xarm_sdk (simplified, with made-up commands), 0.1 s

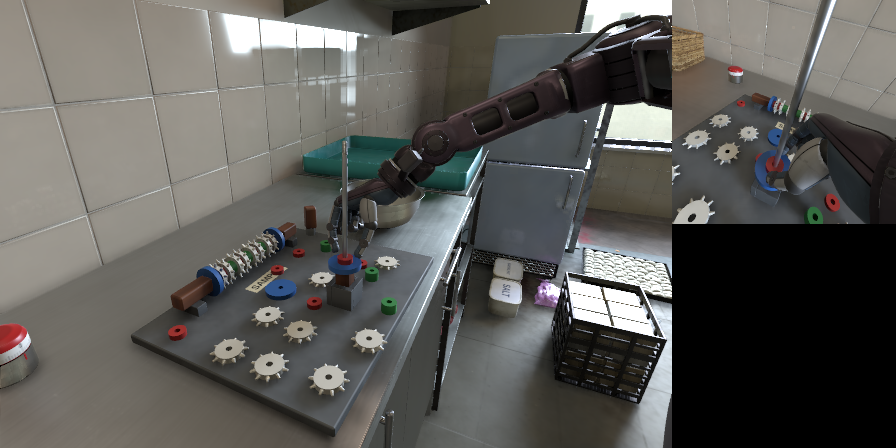R 489 -203 110, -11 44 -89, 97 25 0, 16, tips 12 19 105, 13 57 105, 6 38 54, -8 36 48, -18 35 43. Base. Camera 156 186 372, 62 -68 -40, -74 -67 -1
arm.set_servo_cartesian([489.0, -203.1, 109.6, 179.7, -27.0, 104.9])
arm.set_gripper_position(168)
arm.move_thumb(12.3, 18.6, 104.6)
arm.move_index(12.7, 56.5, 105.3)
arm.move_middle(5.6, 37.8, 54.4)
arm.move_ring(-8.2, 35.9, 48.4)
arm.move_little(-18.5, 35.0, 43.3)
base.move(0.0, 0.0, 0.0)

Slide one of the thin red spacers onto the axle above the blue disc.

arm.set_servo_cartesian([479.6, -225.5, 121.4, 179.7, -27.1, 101.4])
arm.set_gripper_position(322)
arm.move_thumb(12.3, 10.1, 104.6)
arm.move_index(12.7, 68.5, 105.3)
arm.move_middle(5.6, 37.7, 59.0)
arm.move_ring(-8.2, 35.3, 51.9)
arm.move_little(-18.0, 34.0, 45.5)
base.move(0.0, -0.2, 0.0)
